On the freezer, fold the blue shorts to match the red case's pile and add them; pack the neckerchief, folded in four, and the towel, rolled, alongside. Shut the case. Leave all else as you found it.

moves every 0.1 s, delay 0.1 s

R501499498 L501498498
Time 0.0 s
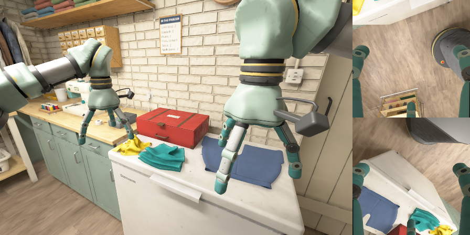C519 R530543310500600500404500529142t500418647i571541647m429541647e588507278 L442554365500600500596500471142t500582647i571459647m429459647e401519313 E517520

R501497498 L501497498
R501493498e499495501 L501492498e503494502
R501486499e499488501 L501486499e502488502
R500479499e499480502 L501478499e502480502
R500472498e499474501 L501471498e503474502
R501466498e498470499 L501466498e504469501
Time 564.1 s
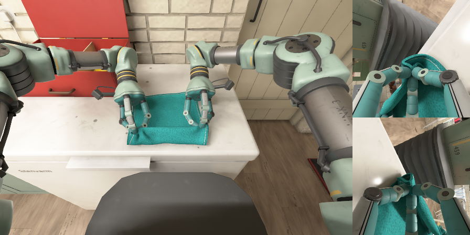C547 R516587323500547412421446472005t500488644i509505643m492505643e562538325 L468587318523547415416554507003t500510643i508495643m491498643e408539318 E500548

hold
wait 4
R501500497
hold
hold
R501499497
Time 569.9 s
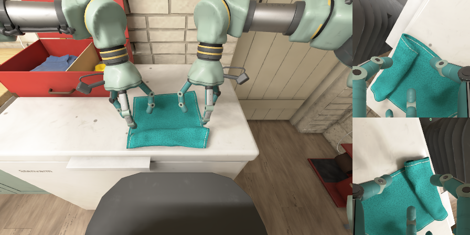C547 R514579328493596473421478442072t500456647i538522647m462522647e583521316 L468579324514596476409522536072t500544647i538478647m462478647e398517306 E500548

R497498485515501501500t500496500i503502500m497502500 L507498486514499503500
R497499485514500501500i503502500m497502500 L507499485514499503500t500504500i503498500m497498500
R497499485513500501500t500497500i503502500m497502500 L507499486513500502500t500503500i503498500m497499500
R497499487511500501500e503492495 L506499487511500502500
R497499489508500501500e502493496 L505498490508500501500
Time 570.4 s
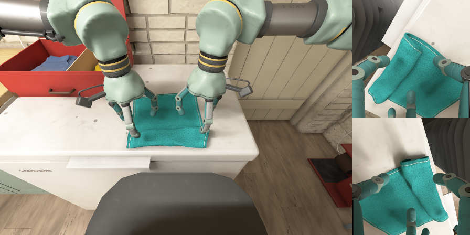C547 R513579323492599493421489440082t500451647i542525647m458525647e587519314 L471579320510599495408511538081t500549647i542476647m458476647e398512304 E500548

R498499493505500500500e501496498 L503498493505500501500t500501500
L502499496
R500499498501500500500
hold
hold
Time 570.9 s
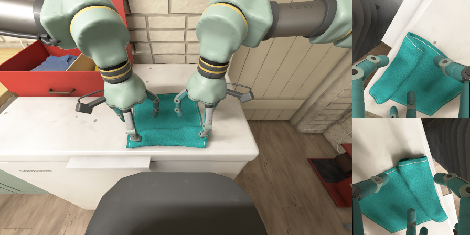C547 R512579321491600499421493439084t500450647i543525647m457525647e587517313 L472578318509600501408508539083t500550647i543475647m457476647e398510303 E500548

hold
hold
hold
R500499500
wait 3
R498505498501504498500t500496500i504502500m496502500 L500505501501503502500t500503500i503498500m497498500
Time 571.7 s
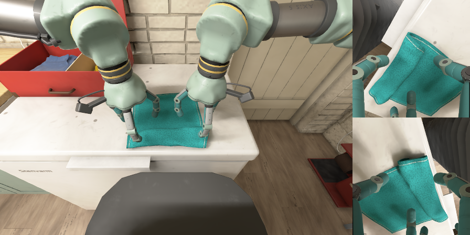C547 R512579322491600499421492439084t500450647i543525647m457525647e587517313 L472578318509600501408508539083t500550647i543475647m457476647e398510303 E500548

R495511498503507497500 L499511502502506504500t500504500m496497500
R494516498503506496500t500490500i509505500m491505500 L499516503503506505500t500505500i504497500m496497500
R494517498503504496500t500497500i503502500m497502500 L499517502503504504500i503498500m497498500
R495516498503501497500t500492500i507504500m493504500 L499516502503501503500t500503500i503498500m497499500
R496515497 L500515501502500502500
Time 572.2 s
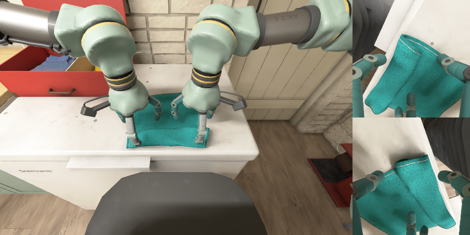C547 R511584321496600502417498444099t500443647i550529647m450529647e583518315 L471584319504600503410502544093t500555647i547473647m453473647e401511305 E500548

R498515498502500499500 L500515500
R500515498 L500516499501500501500
R500515499 L500516498e503506505
R500514499501500500500 L500514499502500500500e503506504
R500512499 L500511499
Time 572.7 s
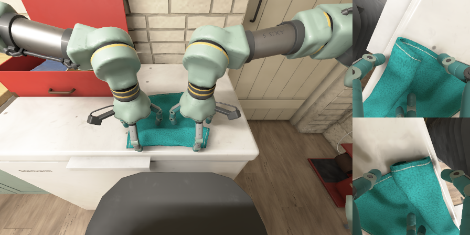C547 R510591321497600504417500444109t500437647i554531647m446531647e581521317 L471591319502600505410500544096t500556647i548472647m451472647e402514308 E500548

R500509499 L500508499501500500500
hold
L500502499
hold
hold
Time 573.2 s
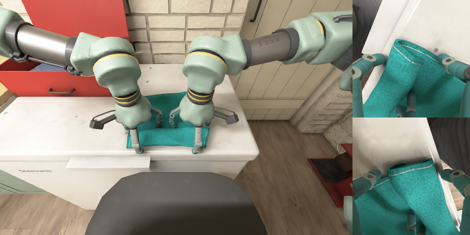C547 R510594321497600505417500444109t500437647i554531647m446531647e581523318 L471594320502600506410499544096t500556647i548472647m451472647e403515309 E500548

hold
R501499498t500501500i499499500m501499500 Lt500497500i498501500m502501500
Rt500506500i497498500m503498500 L500499498t500492499i492505499m509505499
R500499497i496498500 L501499497t500483498i480512497m520511497
R500499496501500500500i493496500m507496500 Lt500480498i477514496m524513496
R500499495i496498500m504498500 L501498497501500500500t500476495i473516492m527515492
R500499495t500505500i493496500m506497500 L500498496t500483497i484509496m516509496
R500499495501500500500t500508500i496498500 Lt500490499i493504499m507504499
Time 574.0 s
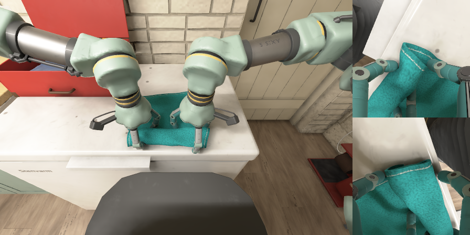C547 R510594320497600506417501444097t500443647i549528647m452528647e581523318 L471594319502600506410499544045t500534644i525486643m475485643e403515309 E500548

R500499496t500509500i493496500m507496500 L500499497501500500500t500497501i500500502m500500502
Rt500507500i496498500m504498500 Lt500503502i505497503m495497503
R500499498i496498500m504498500 Lt500507503i508495504m491495504
R500498498499500500500t500504500i496498500m504497500 L500498499499500500500t500514503i514492504m485492504
R500498499497500500500t500505500i496498500 L500498500496500500500t500508502i509495503m491495503
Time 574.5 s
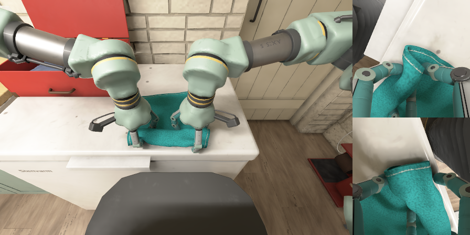C547 R510594319497600506417501444081t500453647i543525647m458525647e581523318 L471594318502600507410499544036t500528645i522487644m479487644e403515309 E500548

R500498500494500500500i496498500m504497500 L500497501493500500500t500507501i508496501m493496501
R501497502491500499500t500504500i496497500m505498500 L500497501490500499500t500501500i502499500m498499500
R500497502488500499500i496497500m505498500 L501497502488500499500
R500497502487500499500t500510498i487493497m513493497 L501497502486500499500t500499500i499500500m501500500
R500497502487500500500t500521494i475486491m525485491 L500497503486500499500t500496499i494503499m506503499
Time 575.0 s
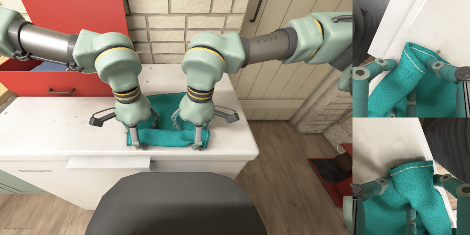C547 R510593319498600497417497444068t500459647i537521647m463521647e581524318 L471593319503600497410504544058t500537647i532482647m468482646e402517309 E500548

R500497503487500500500t500528491i468482486m531482486 L500497503485500499500t500491498i488507497m511506497
R500497503486500500500t500519494i479488492m521488491 L500497502485500499500t500485495i481511493m519511493
R500497503486500500500t500508499i492495499m508496498 L501497502484501499500t500484495i481511492m519511492
R500497503485500500500t500498502i502501503m499501503 L501498503483501498500t500490498i489506496m511507496
R500497503485500500500t500490504i511506505m490507505 L500498503483500498500t500498501i498501501m502501501
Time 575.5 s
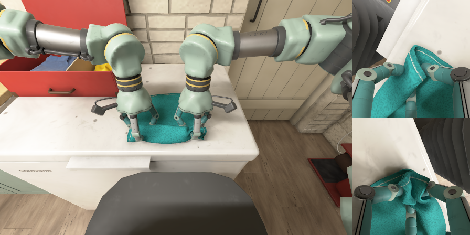C547 R510592320498597478417486446015t500482641i512507639m487507639e579527319 L471592319504597476410515542023t500523642i515491641m485491641e403520311 E500548

R501498502488500499500t500484504i517510506m483510506 L500498502487500498500t500502503i503498504m497498504
Rt500484504i517510505m483510505 L500498501i503498503m496498504
Rt500491502i511506503m489506503 Lt500502502i503498502m497498503
Ri504502501
Rm499501500 Li502499501m498499501
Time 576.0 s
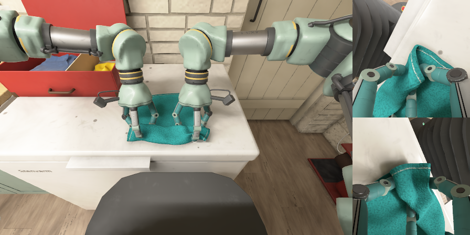C547 R510592321499593463417479448054t500465647i530517647m470517647e577529320 L471592320507592460411523539024t500522645i516491644m484491644e405523313 E500548

R500499499t500499500 Li502499501m498499501
Lt500501501
Li502499501m498499501
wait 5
R500499497506500501500t500497500i501501500m499501500 L500499497506500501500t500501500i501499500m499499500
R500500496511500501500t500494500i503502500m497502500 L500500496512500502500t500502500i502499500m497498500
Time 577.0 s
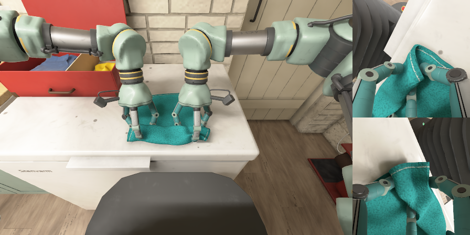C547 R510592321499593464417479448056t500464647i531518647m469518647e577529320 L471592320506592461411523539030t500524646i520489646m481489646e405523313 E500548

R501500495514500501500t500494500 L500500495516500502500t500511501i510494501m490494501
R501500495515500500500t500494500i504502500m497502500 L501500495517500502500t500504501i505497501m495497501
R501500496513500500500t500494500i504502500m496502500 L501500496515500501500t500510500i510494500m490494500
R500500497512500500500t500494500i504502500m496502500 L500500496513500501500t500503500i503498500m497498500
R500500497510500501500t500497500i504503500m495502500 L500500497511500501500t500511500i509495500m491494500
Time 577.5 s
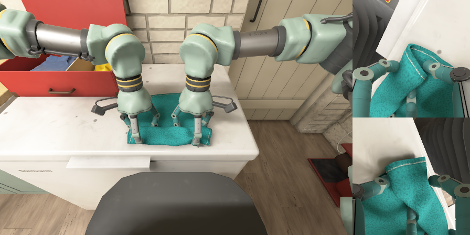C547 R510592320499598482417489445068t500456646i536520647m465521647e579526319 L471592319504598481411512543049t500533647i528484647m472484647e403520311 E500548

R500500498509500501500t500498500i504503500m495502500 L500500497510499500500t500503500i503499500m497498500
R500500498508500501500t500497500i505503500m495503500 L501499498509499500500t500511500i509495500m491495500
R500500499507500500500 L501499499508500500500t500505500i503498500m497499500
R500500499506500500500t500494500i506503500m495503500 L500499499506500501500t500514499i509495500m491495500
R500500499505500500500t500497500i504502500 L500500500505500501500t500503500i503498500m497498500
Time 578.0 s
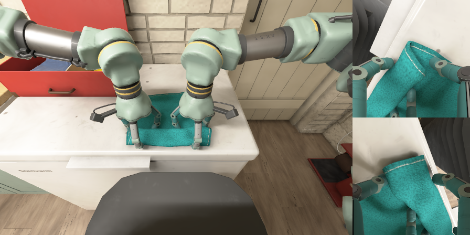C547 R510593320498600494417495444080t500452646i541524647m459524647e581525318 L471593319503600494410506544068t500543647i536479647m464479647e402517309 E500548

R501500500504500500500t500494500i506503500m494504500 L500500500504500501500t500508500i508495500m492495500
R501499500503500500500t500497500i503502500m497502500 L500500500503500500500t500502500i504497500m496497500e502496499
R501499501t500493500i506504500m494504500 L500499500502500500500t500507500i507496500m493496500e501496499
R500498501t500496500i503502500m497502500 L500498500t500503500i504498500m496498500e501498500
R500498502t500492500i507504500m493504500 L500498501t500506500i506497500m494497500
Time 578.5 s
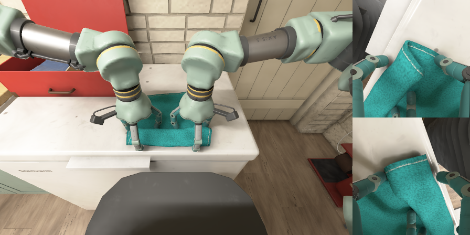C547 R510593321498600499417497444096t500444646i548528647m452528647e581524318 L471593320503600499410503544088t500553647i544474647m456474647e403516309 E500548

R500497503t500497500i503502500m497502500 L500498501t500503500i504498500m496498500
R500497503t500493500i507504500m493504500 L501497501t500505500i505497500m495497500
R500497502t500498500i502501500m498501500 L501496501
R500496501t500494500i505503500m495503500 Lt500503500i503498500m497498500
R500496501499500500500 L500495500499500500500
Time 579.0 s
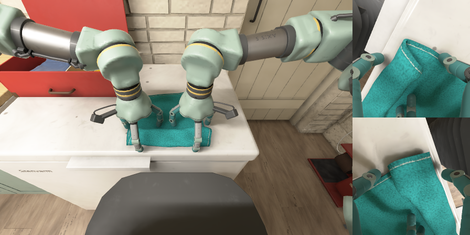C547 R510593322498600499417497444110t500437647i555532647m445532647e581524318 L471593321503600499410503544101t500558647i551471647m449471647e403516309 E500548

R500494500t500497500 L500494500
R500492500t500501500i500500499m500500499 L500492499t500499500i499500500m501500500
R501489499t500501500 L500489499
R501486499501500501500t500503500i498499500m502499500 L500486498501500500500t500498500i498501500m502501500
R501483499t500505500i497498501m504498501 L500483499t500495500i495503500m504503500
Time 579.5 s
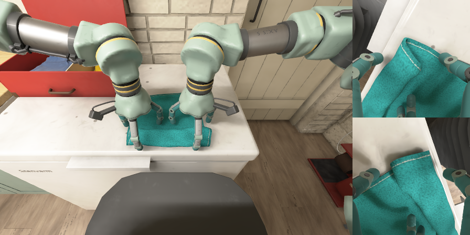C547 R510590322498600498417497444115t500435647i556533646m444533646e581523318 L471590321503600498410503544102t500558647i551470647m449470647e403514308 E500548

R500480498t500503500i497498500m504498500 L500480498t500497500i498502500m502501500
R500478498501500501500t500504501i493496501m507495501 L500478498502500499500t500499500i498501500m501501500
R500478498502500500500t500514500i480488499m520488499 L500478498t500491499i487508499m513508499
R500484498t500501500i497498500m504498500 L500484498t500499500i499501500m502501500
R500490498501500500500i504502499m495503499 Lt500494499i491505499m509505499
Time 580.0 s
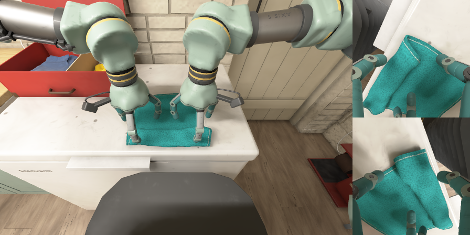C547 R510582322497600500417497444088t500445647i544525647m457525647e582518316 L471582321504600500410503544085t500551646i543475647m457475647e402510306 E500548

Rm489506500 L500496499t500504500i505497500m495497500
hold
hold
hold
R501499497501500500500t500511500i492495500m507496500 L501499497501500500500t500490500i491505500m509505500
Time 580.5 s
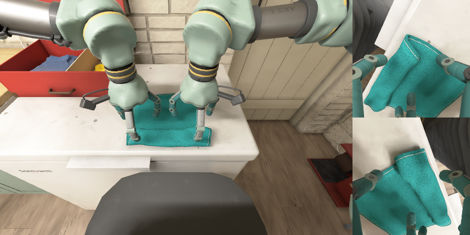C547 R510581322497600500417497444104t500440647i552530646m448530647e582517315 L471581321504600500410503544091t500554646i546474647m454473647e401509305 E500548

R502499495502500500500t500514500i489494500m510495500 L501499496502500500500t500488500i490506500m510506500
R504499493503501500500i489494500m510494500 L501499495503500500500t500488500i490506500m510506500
R505500491504501501500i489494500m510494500 L501499493504501500500t500488500i490506500m510506500
R506500490505501501500i490494500m510494500 L501500492505501501500t500488500i490506500m511506500
R506501489506500501500t500506500i490494500m510494500e507496495 L501501492506501501500t500497499i495503499m505503499
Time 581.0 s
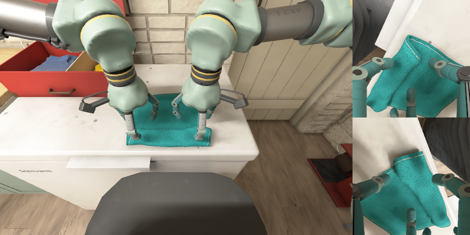C547 R511581320496600503417499445076t500453647i539522646m460523647e583516314 L471581319504600503410502545062t500538647i534481647m466480647e401509304 E500548

R506501489506500500500t500512500i491495500m510494500 L501501492506501500500t500488497i484509495m516509495
R506501490506501500500t500512500i496498500m505497500 L500501492506500500500t500498499i498501499m503502499
R505501490506501500500t500505500i497498500m505498500 L500502493506500500500t500488498i487507496m513508496
R505502491506501500500t500501500 L500502493506500500500t500502502i504498503m496498503
R504503492506501500500t500505499i493496499m508496498 L501503494506501500500t500496500i494504499m506503499
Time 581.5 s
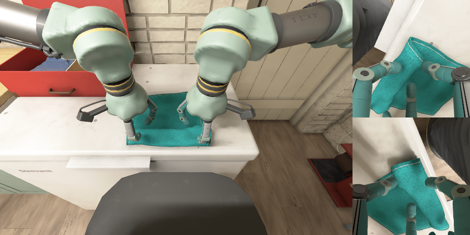C547 R513582317496599512416503446053t500465647i530517646m470517647e585514313 L471582317503599512411497545034t500527645i521488644m479488644e401507304 E500548

R503503493506501500500t500501500i499500500m501499500 L501503495506501500500t500505502i506496503m493496503
R502504494505501500500t500505499i495497499m505497499 L500504495506501501500
R501504495505501501500t500499500i502501500m497501500 L500504496506501501500
R501506496504500501500t500500501 L500506496
R501508497504500500500t500499501i503502501 L500508497504500500500
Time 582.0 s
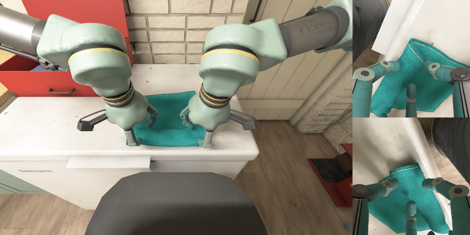C547 R514584315496598520415507447046t500468646i526515646m474515646e585514312 L471584315503598520411493546045t500530647i526485647m474485647e402507304 E500548

R500511498503500500500m498501501 L500511497i501500500e504503504
R500513498503500500500 L500514498503500500500
R500515498503500500500t500500499 L500515498
R500515498 L500515498503500500500
R500513498502500500500 L500513498
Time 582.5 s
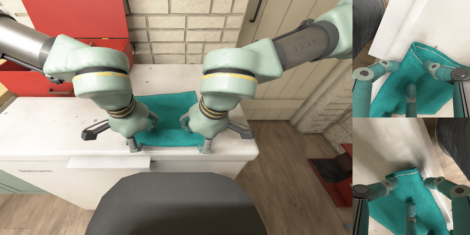C547 R515589314496597524415509447050t500467647i528517647m471517647e584516314 L471589315503597524411491545046t500531647i527485647m473485647e404508306 E500548

R500510498 L500510498
R500506499 L501506498501500500500
hold
hold
hold
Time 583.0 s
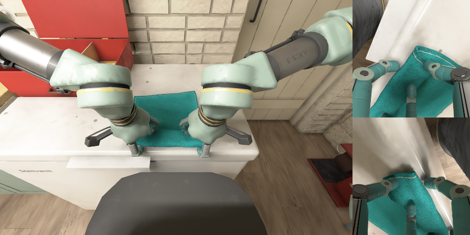C547 R514593314495597525415510448050t500467646i528517647m471517647e583519315 L471593315503597526411490545046t500531647i527485647m473485647e405510308 E500548

R500500499501500500500t500502501i498499500m502499500 L500500500t500499500i499501500m502500500
Rt500506499i490494497m510494497 Lt500494498i492505497m508504497
Rt500516495i479488491m522488491 L500500501501500500500t500485495i482510492m518510492
R500500500501500500500t500526489i469482482m532482482 Lt500478490i473515485m527516485
Rt500524489i473484483m528484483 Lt500477489i473516483m528516483
R501500500501500500500t500515494i484490491m516491491 L500499500501500500500t500483492i480511488m521512487
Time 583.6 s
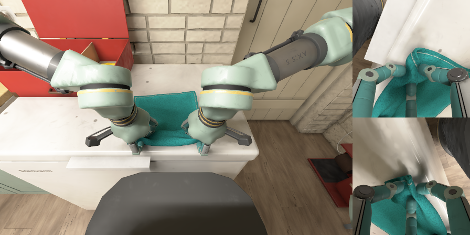C547 R514593314495596526415510448012t500482642i510506639m489506640e583519316 L471593315503596527411490545015t500517642i512493640m487493641e405511308 E500548

R501499499501500500500t500507498i490494496m512494495 Lt500487495i484510491m517511490
R501499499 L499500500501500501500i483510490m518511489
R501499500501500500500i490494496m512494495 L499500500501500501500t500486493i482511488m520512487
Rt500508497m512495495 Lt500485492i481512487m521513486
R501499500502501500500i491495496m511495495 L499500500501499500500t500484491i480512486m522513485
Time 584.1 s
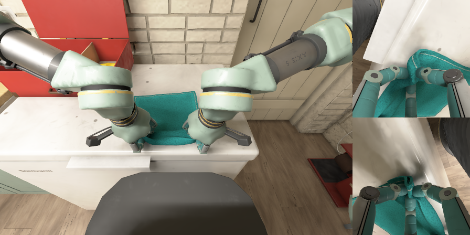C547 R514593315495596528416511448007t500486642i508505640m490504641e582519316 L471593316503596528411489545009t500514642i509494641m489493642e406510308 E500548

R501499500t500510496i488493494m514494493 L499500500502499500500t500483491
Rt500513494i485491491m517492490 Li479513485m522514484
R501499500501500500500t500515492i481489488m520490486 L499500500m523514484
Rt500518489i478487484m524488482 Lt500483490
R501499500501500500500t500519489i478487483m524487482 L499500501501500500500
